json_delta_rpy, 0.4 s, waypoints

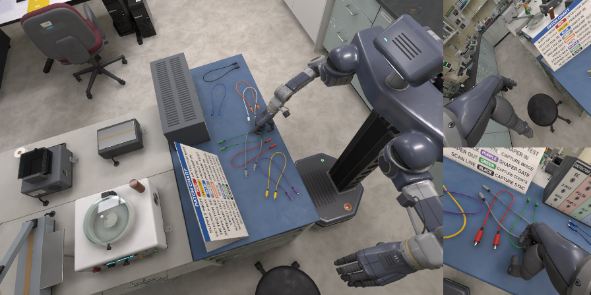R 382 -219 858, 0 26 -97, 100 0 0, 17, tips 17 24 106, 17 69 107, 6 43 75, -10 40 66, -21 39 60. L 377 433 1260, 0 0 -100, -100 0 0, 96, tips 15 12 123, 21 -106 124, 4 -106 125, -13 -107 122, -28 -104 102. Base. Camera 646 393 1994, -2 -47 -88, -95 27 -12

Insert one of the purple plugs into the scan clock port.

{"right": {"position": {"x": -0.2, "y": 17.6, "z": 39.8}, "rotation": {"roll": 0.0, "pitch": 0.1, "yaw": 1.0}, "grip": 0.13, "thumb": {"thumb_x": 0.0, "thumb_y": 3.0, "thumb_z": 0.0}, "index": {"index_x": 0.0, "index_y": -2.0, "index_z": 1.0}, "middle": {"middle_x": 0.0, "middle_y": 0.1, "middle_z": 0.0}, "ring": {"ring_x": -0.1, "ring_y": 0.0, "ring_z": 0.2}, "little": {"little_x": 0.3, "little_y": 0.0, "little_z": 0.0}}, "left": {"position": {"x": -0.2, "y": -0.4, "z": 0.3}}, "base": {"forward": -0.1, "left": -0.1, "turn_left": 0.0}}
